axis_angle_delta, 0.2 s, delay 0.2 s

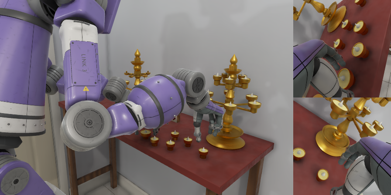R 295 -453 99, 5 -2 -100, 93 -37 6, 52, tips 15 13 124, 24 80 125, 6 80 125, -10 40 66. L 346 -200 30, 27 14 -95, -56 83 -4, 56, tips 15 -12 124, 24 -82 125, 6 -82 125, -10 -40 66. Base. Camera -406 -649 431, 82 49 -29, 51 -86 1

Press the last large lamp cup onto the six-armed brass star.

right position: 0.0 0.0 0.0; gripper: 5.2; thumb: 0.0 0.0 0.0; index: 0.0 0.0 0.0; ring: 0.0 0.1 -0.1
left position: 0.0 0.0 -0.1; rotation: -0.91 0.33 -0.25 0.1; gripper: 4.6; thumb: 0.0 -0.5 0.0; index: 0.0 0.5 0.0; middle: 0.0 0.5 0.0; ring: 0.0 0.0 0.0
